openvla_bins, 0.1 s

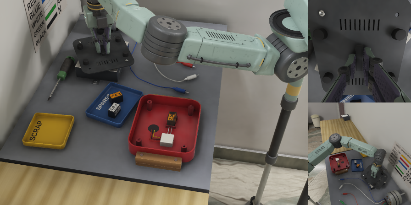R -170 -184 1387, 1 73 68, 94 -23 24, 13. Base. Camera 886, 0 -73 -68

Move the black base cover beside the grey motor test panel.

128 130 129 128 128 128 0 128 128 128
